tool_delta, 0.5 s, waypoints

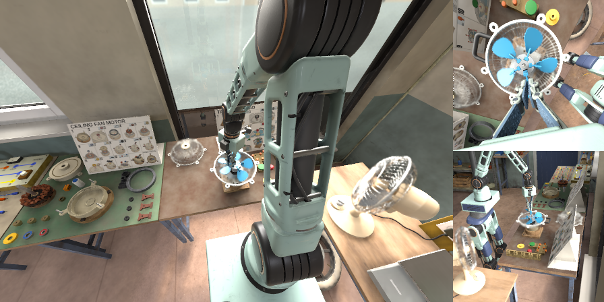R 17 576 429, -2 100 -3, 73 -1 -68, 3. Base. Camera 789, 0 75 66, 100 0 0

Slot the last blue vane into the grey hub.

R502499512497498501497 B500500500
